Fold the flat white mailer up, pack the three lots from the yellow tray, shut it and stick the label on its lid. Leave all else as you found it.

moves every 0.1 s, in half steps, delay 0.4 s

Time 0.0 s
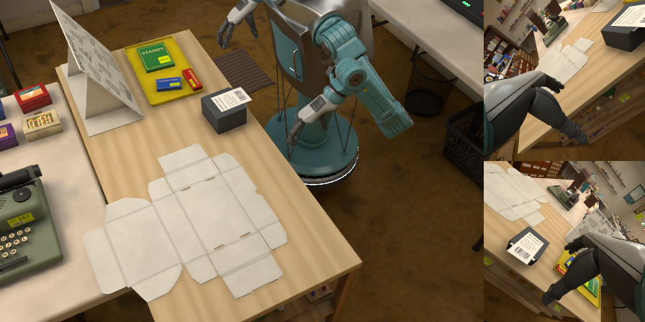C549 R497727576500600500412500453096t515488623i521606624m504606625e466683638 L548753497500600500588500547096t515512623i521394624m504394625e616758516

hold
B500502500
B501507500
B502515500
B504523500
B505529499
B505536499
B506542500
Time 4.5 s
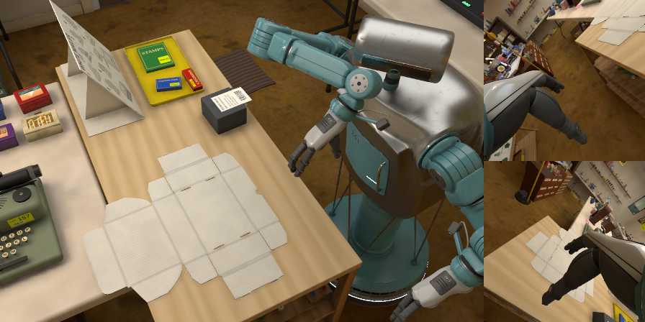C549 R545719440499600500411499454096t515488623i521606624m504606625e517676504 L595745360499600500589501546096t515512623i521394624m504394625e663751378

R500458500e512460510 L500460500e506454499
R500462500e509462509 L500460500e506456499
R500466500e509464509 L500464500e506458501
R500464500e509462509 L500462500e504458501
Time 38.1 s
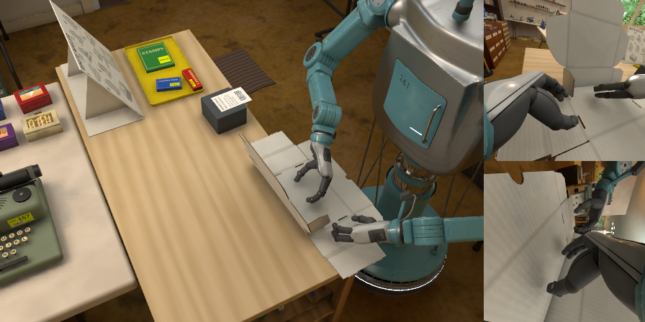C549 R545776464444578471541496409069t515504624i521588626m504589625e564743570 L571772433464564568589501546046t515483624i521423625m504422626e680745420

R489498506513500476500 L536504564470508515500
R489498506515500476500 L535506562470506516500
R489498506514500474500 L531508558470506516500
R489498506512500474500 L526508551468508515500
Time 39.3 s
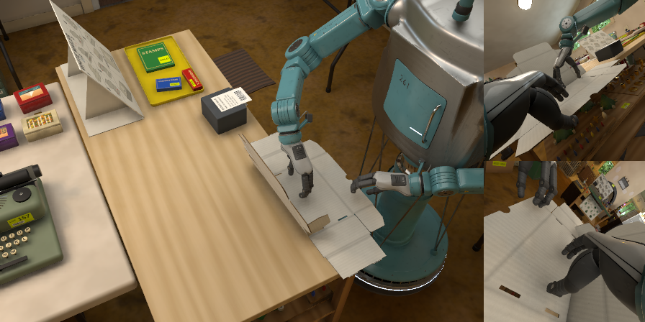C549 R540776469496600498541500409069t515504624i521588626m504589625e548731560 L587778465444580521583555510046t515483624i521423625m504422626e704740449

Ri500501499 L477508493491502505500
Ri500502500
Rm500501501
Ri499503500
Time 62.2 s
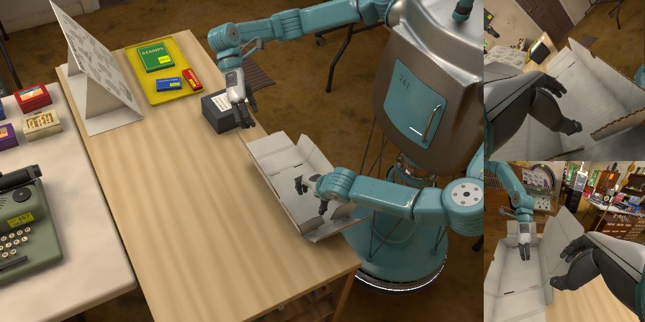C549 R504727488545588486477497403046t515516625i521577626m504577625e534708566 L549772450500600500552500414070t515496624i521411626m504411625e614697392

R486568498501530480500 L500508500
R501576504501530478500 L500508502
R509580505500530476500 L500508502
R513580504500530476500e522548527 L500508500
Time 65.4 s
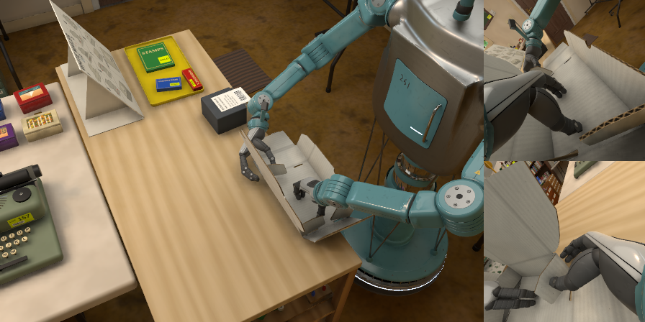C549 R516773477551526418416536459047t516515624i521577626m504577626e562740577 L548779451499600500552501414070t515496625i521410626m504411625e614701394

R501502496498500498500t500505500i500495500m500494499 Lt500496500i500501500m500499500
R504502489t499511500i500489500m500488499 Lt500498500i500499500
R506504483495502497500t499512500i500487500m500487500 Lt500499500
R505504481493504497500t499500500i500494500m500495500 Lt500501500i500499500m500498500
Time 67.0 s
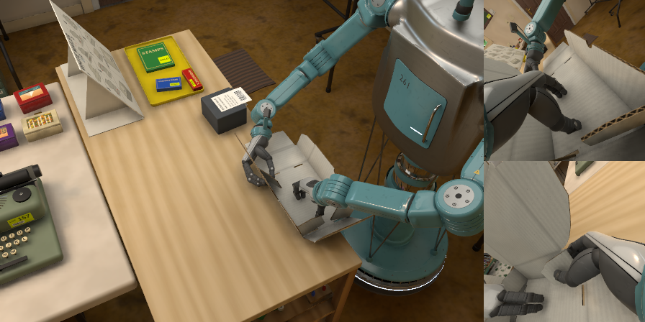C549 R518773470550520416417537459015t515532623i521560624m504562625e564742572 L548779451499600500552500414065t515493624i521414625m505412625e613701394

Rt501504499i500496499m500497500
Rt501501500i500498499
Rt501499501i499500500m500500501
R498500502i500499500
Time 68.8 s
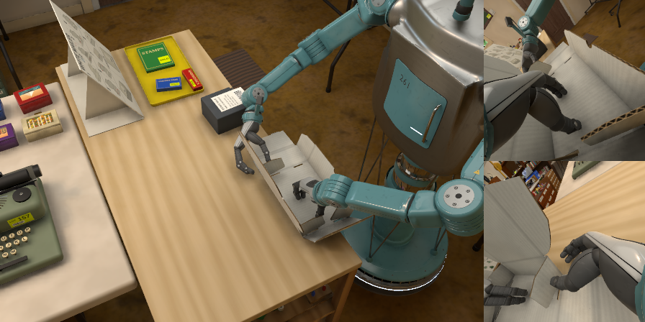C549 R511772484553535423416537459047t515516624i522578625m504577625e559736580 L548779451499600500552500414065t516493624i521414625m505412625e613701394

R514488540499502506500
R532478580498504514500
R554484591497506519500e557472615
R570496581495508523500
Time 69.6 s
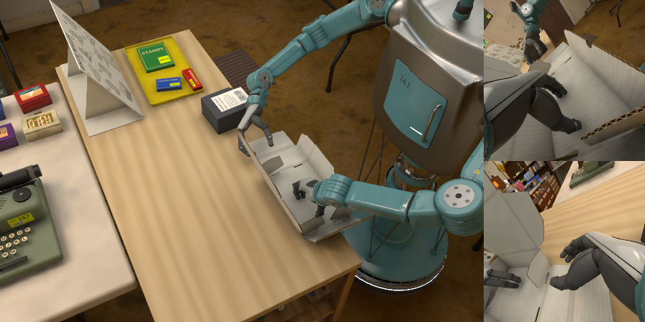C549 R516769500548542423412529461046t515516625i522577625m504577625e565731597 L548779451499600500552500414065t516493624i521414625m505412625e613701394

R590514562494510527500
R587514556494510527500
R578516523494510529500
R568520484494512529500
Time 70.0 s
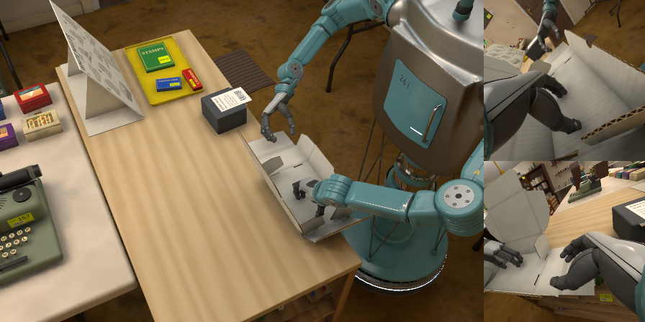C549 R533771514533547418406509467046t515516625i522577625m504577625e584725615 L548779451499600500552500414065t516493624i521414625m505412625e613701394

R554520454496510525500
R536514442497508521500
R501504451498500512500
R469492468499494504500
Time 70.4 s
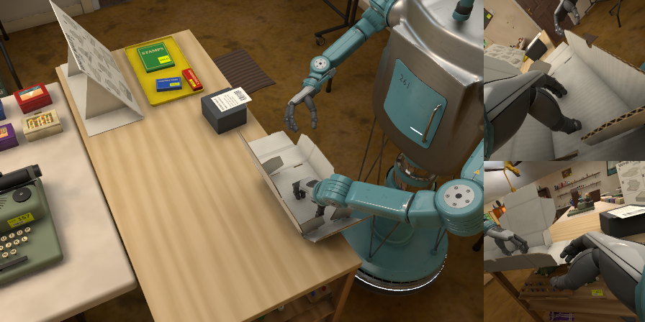C549 R551773524517549414404488475046t515516625i522577625m504577625e620730611 L548779451499600500552500414065t516493624i521414625m505412625e613701394

R454488474500490498500 L504516499
R454488472498486498500
R461488465493480497500e418520506
R472490460489474496500e422524491
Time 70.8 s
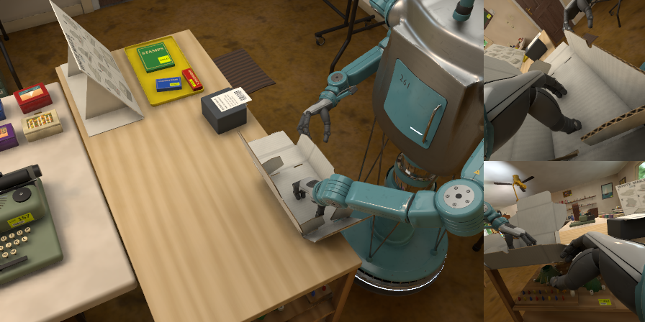C549 R558776514504548413406472480046t515516625i522577625m504577625e635736595 L548779451499600500552501414065t515492624i521413625m505411625e613701394

R483494454485472494500i500501500e435528473
R493498453480474491500i500502500
R506500455478480489500
R514504460480488491500
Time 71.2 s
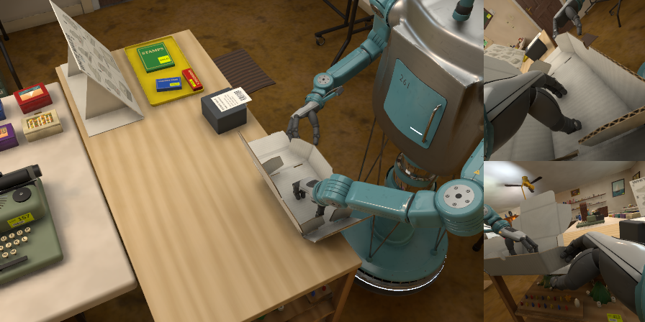C549 R549773507514546412408473471045t515516625i521576625m504577625e619741599 L548779451499600500552500414065t515493624i521414625m505412625e613701394

R512504474489494494500i500502500
hold
R500500500500500500500
Ri500500501
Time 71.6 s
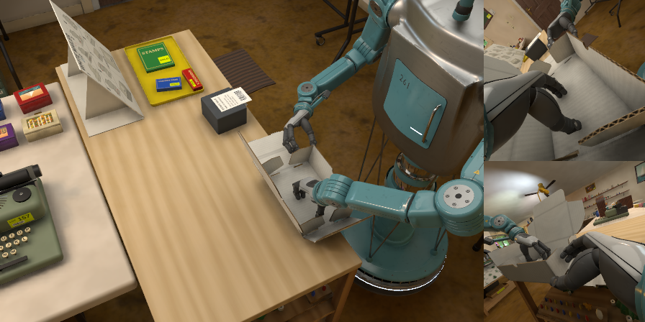C549 R548772498533532411413473458046t515516625i521577625m504577625e608747591 L548779451499600500552500414065t515493624i521414625m505412625e613701394

hold
R500502498t501504499i500498500m500497500
R503502492498498498500t501509500i500492500m500492500
R506502485495498497500t500512500i500487500m500488500
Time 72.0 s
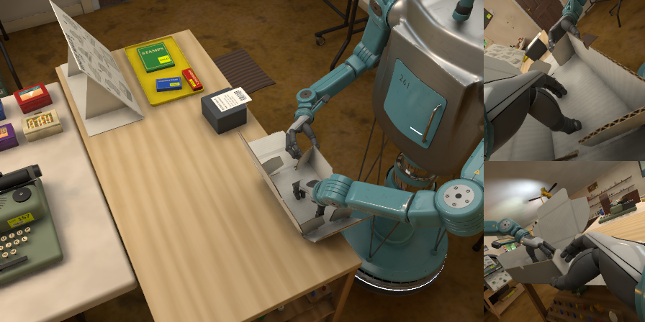C549 R550772495536527411414473457047t515516625i521578625m504577625e608748588 L548779451499600500552500414065t515493624i521414625m505412625e613701394

R510502482493498497500t500510500i500487500m500489500
R510504484493498497500t500505498i500496498m500499499
R506502487t501504498
R504502489t501510497i500494498m500497499
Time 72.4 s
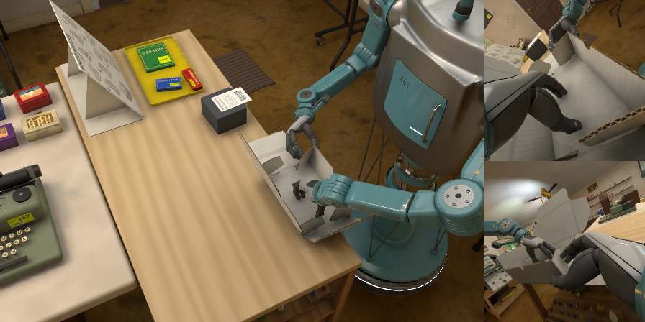C549 R550772494536526411414473457040t515520624i521576626m504574625e608749587 L548779451499600500552500414065t515493624i521414625m505412625e613701394

R503500492t501511498
R503500492i500493500m500495500
R505500491498500498500t501508499i500495499m500497500
R505502491t501507499i499495499
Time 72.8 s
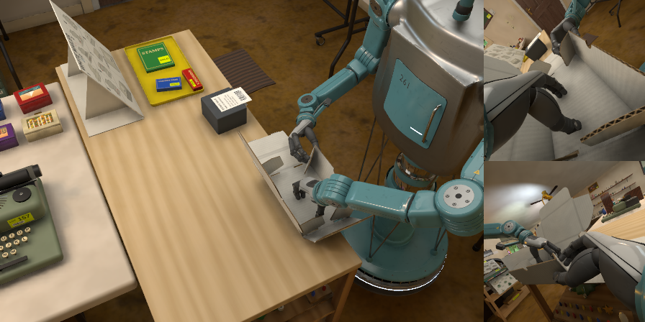C549 R552772491538521410414473457025t515527624i521568625m504567625e609750584 L548779451499600500552500414065t515493624i521414625m505412625e613701394

R505502491t501508498i500495498m500498499
R503500493t501508498i500495499m500497499
R501500494t501508498i500495499m500497499
R501500496t501508498
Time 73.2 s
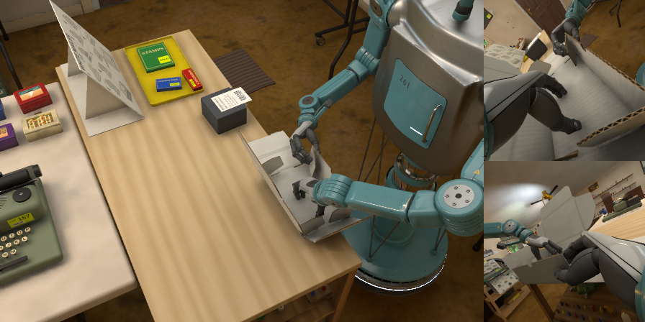C549 R553772490538521410414473457012t515534623i521562624m504562624e610750583 L548779451499600500552500414065t515493624i521414625m505412625e613701394

Rt500505499i500497500
Rt500501500i500499500m500501501
Rt500499500i500500501
Rt500498500i500501500m500502501
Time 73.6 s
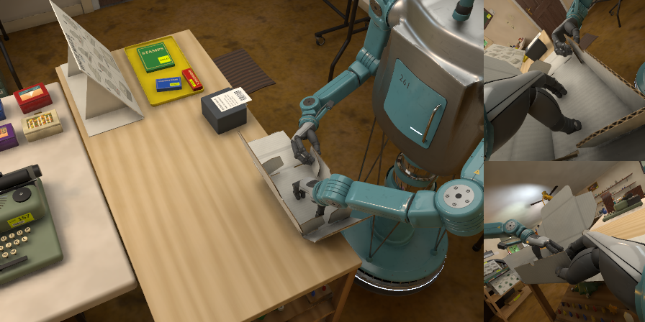C549 R554772489538521410414473457005t516538622i521558624m504559623e610750582 L548779451499600500552500414065t515493624i521414625m505412625e613701394

Rt500498501m500501501
Ri500501500
R498502500
R492500503t500501499
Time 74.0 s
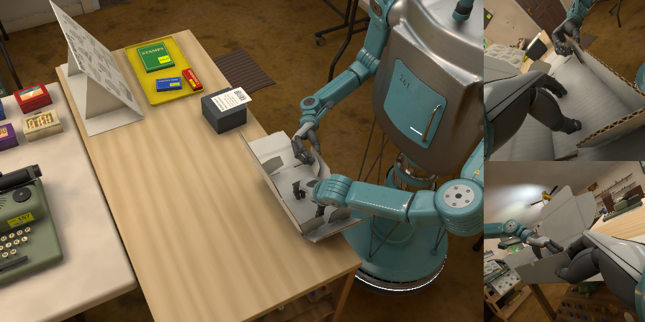C549 R554772489538520410414473457007t515537623i521559625m504559624e611750583 L548779451499600500552500414065t515493624i521414625m505412625e613701394

R487500508t500501499m500500499
R483498511502500502500t500500499i500501500m500501499
R482498515t500500499i500501500m500503500
R481498525507502503500t500500499i500502499m500504500
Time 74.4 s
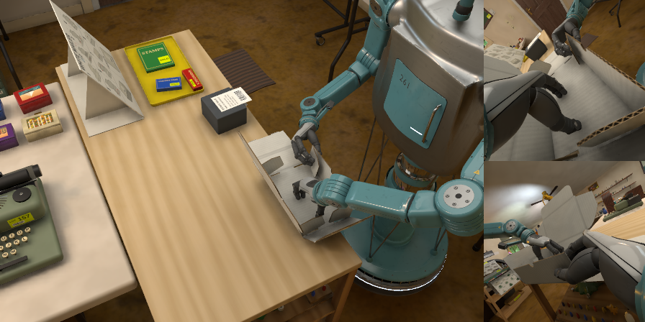C549 R554772489538520410414473457011t516534624i521561625m504560625e611750582 L548779451499600500552500414065t515493624i521414625m505412625e613701394

R483498535511504506500t500496500i500506500m500507501
R484498541515504508500t499489500i500514500m500512501
R484498543515504508500t499484501i500514501m500513501
R485496547515506506500t500489500i500508500e495476547
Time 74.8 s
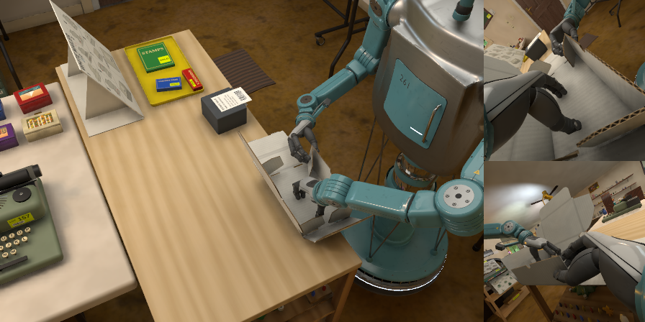C549 R551772491538522410414473457017t516530624i521563625m504562624e609750584 L548779451499600500552500414065t515493624i521414625m505412625e613701394

R486494542513506506500t500496500
R492496525509502505500
hold
hold
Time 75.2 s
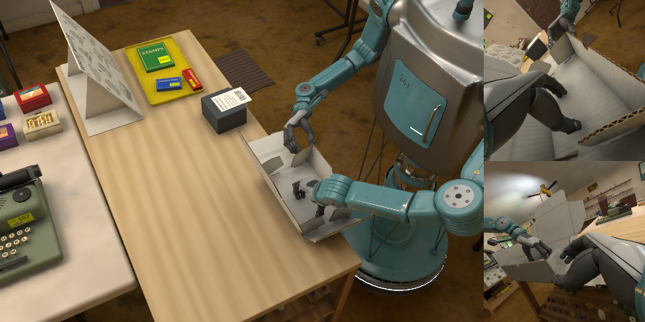C549 R548772500533534412414473457043t515518624i521576625m504575625e608747591 L548779451499600500552500414065t515493624i521414625m505412625e613701394

hold
R498500498
R493494495497500496500t500494501i500506501m500506500
R490488489495500491500t500489501i500512501m500511500
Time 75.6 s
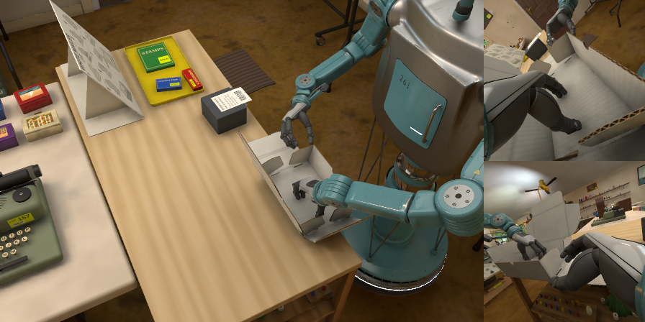C549 R546771505531539413414473457046t515516624i521577625m504577625e607743598 L548779451499600500552500414065t515493624i521414625m505412625e613701394

R488484484494498489500t500484500i500516500m500516500
R483482482494498489500t500483500i500516500m500517500
R481482481494498489500t500482499i500513500m500517500
R483484478495498491500t500488498i500508499m500512499
R483484478495500491500i500507498
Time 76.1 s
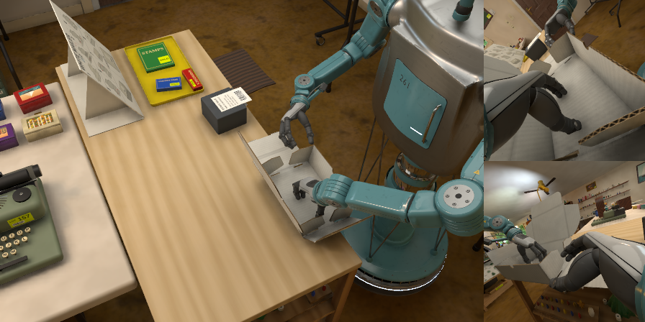C549 R545770504532537413413475457057t515511625i521583626m504583626e606744597 L548779451499600500552500414065t515493624i521414625m505412625e613701394

R481484481494500489500m500503500
R481484479494498489500i500503499
R481484479494498489500
R483484478497498490500
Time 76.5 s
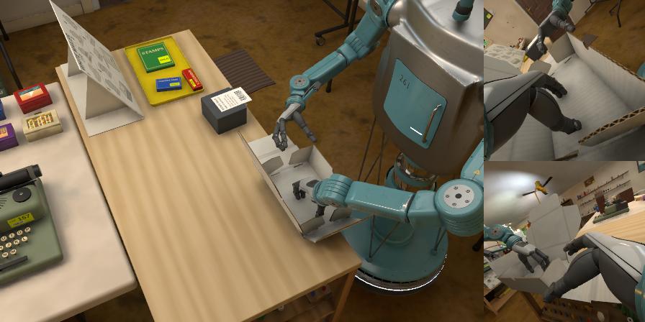C549 R542766500536530412412479457096t515490624i521601626m504604626e600744596 L548779451499600500552500414065t515493624i521414625m505412625e613701394

R483486478497500490500
R481486479494500489500
R483486478494498489500
R480486477495498491500
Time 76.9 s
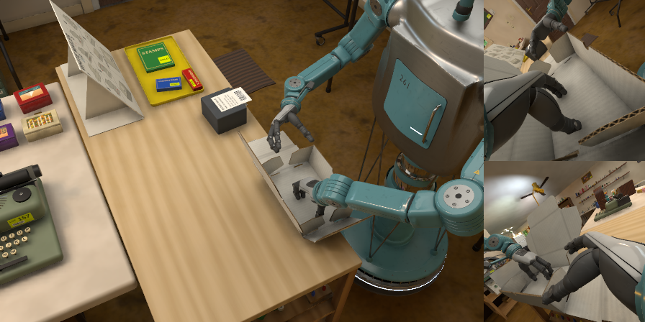C549 R538762496539523411411485457096t515488623i521606624m504607625e595745593 L548779451499600500552500414065t515493624i521414625m505412625e613701394

R480490477495498491500
R484496474495498491500
R486502474495500491500
R491506477
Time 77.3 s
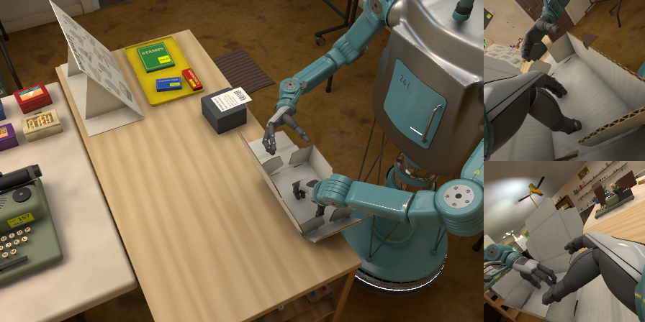C549 R535758491542517411411490456096t515488623i521606624m504607625e590746591 L548779451499600500552500414065t515493624i521414625m505412625e613701394

R497510482499500496500
R502514486
R503514490
R501508494
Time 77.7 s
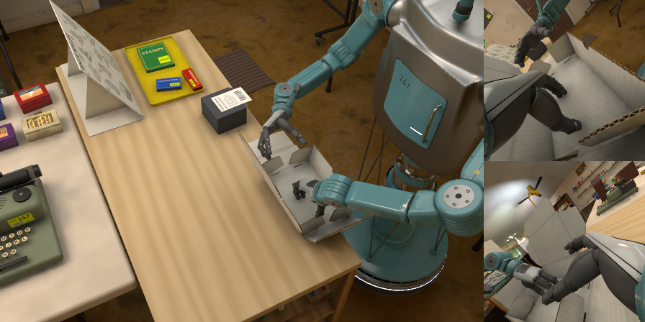C549 R531757486544510411411494455096t515488623i521606624m504607625e586747585 L548779451499600500552500414065t515493624i521414625m505412625e613701394

hold
hold
hold
hold
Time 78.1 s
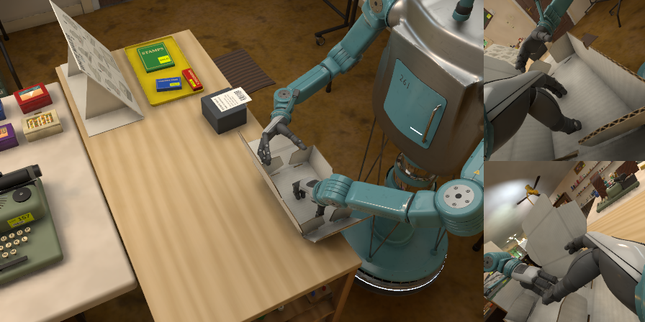C549 R531759483544509411411496455096t515488623i521606624m504607625e586748582 L548779451499600500552500414065t515493624i521414625m505412625e613701394

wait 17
R498508498503500495500
R500514500505500491500
R507510505
R515504508
R518504510e511496519
R520504509
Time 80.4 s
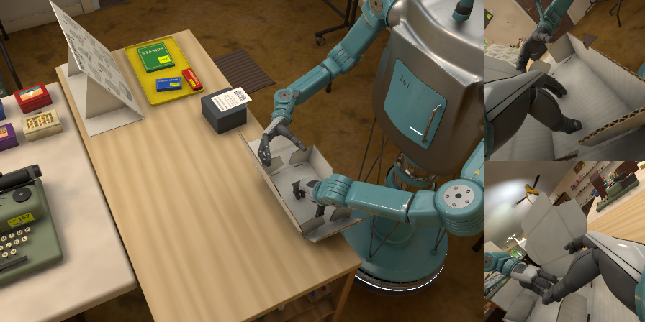C549 R531760482544509411411497455096t515488623i521606624m504607625e585748582 L548779451499600500552500414065t515493624i521414625m505412625e613701394

R520506509502500498500m499499500
R518506510501500496500
R511504506
R502502502m499499500
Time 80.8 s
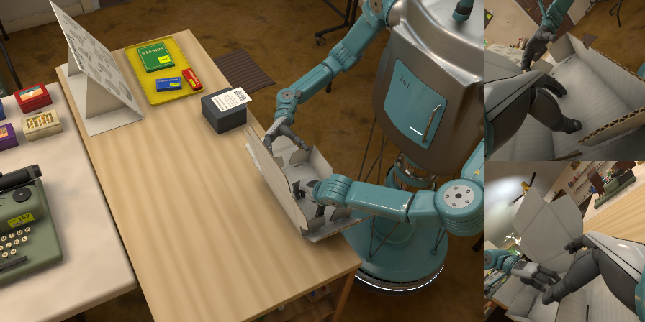C549 R534761484544509411410500456096t515488623i521606624m505607625e587748585 L548779451499600500552500414065t515493624i521414625m505412625e613701394

R495502497500500502500
R491504495499500504500
R493508497497500505500m498499500
R496510499495500505500
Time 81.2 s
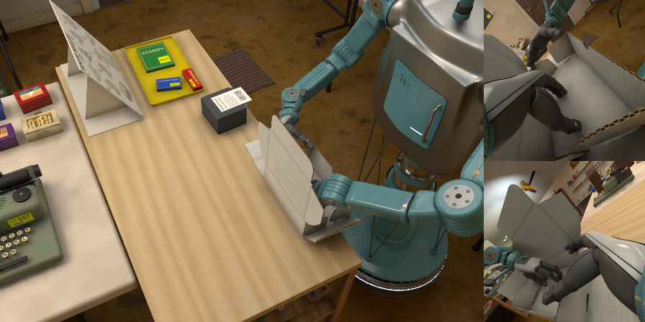C549 R537762486544509411410501456096t515488623i521606624m505607625e589747588 L548779451499600500552500414065t515493624i521414625m505412625e613701394

R498512500497500507500
R500512498497500507500
hold
Rm497501500
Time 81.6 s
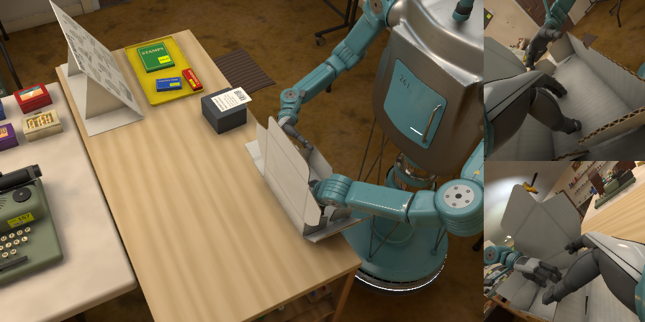C549 R537762485544509411410499456096t515488623i521606624m505606625e590748586 L548779451499600500552500414065t515493624i521414625m505412625e613701394

hold
Rt497499500
R498508500t496499499
Rm497501499
